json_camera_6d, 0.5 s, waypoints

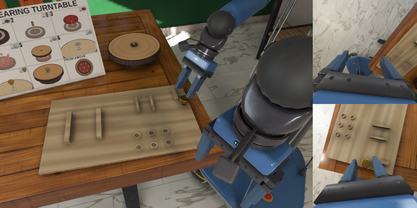R 93 -47 768, -41 81 41, -57 -58 58, 46. L 118 121 406, -12 69 71, -62 -61 49, 94. Base. Camera 584, -1 -71 -70
{"right": {"position": [0.093, -0.047, 0.768], "rotation": [-0.716, -0.002, -0.698, -0.568, -0.580, 0.584], "gripper": 0.046}, "left": {"position": [0.118, 0.121, 0.406], "rotation": [-0.777, 0.379, -0.503, -0.617, -0.615, 0.491], "gripper": 0.094}, "base": [0.000, 0.000, 0.000]}

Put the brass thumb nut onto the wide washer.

{"right": {"position": [0.094, -0.022, 0.792], "rotation": [-0.716, -0.003, -0.698, -0.568, -0.578, 0.586], "gripper": 0.046}, "left": {"position": [0.118, 0.121, 0.406], "rotation": [-0.777, 0.379, -0.503, -0.617, -0.615, 0.491], "gripper": 0.094}, "base": [0.000, 0.000, 0.000]}
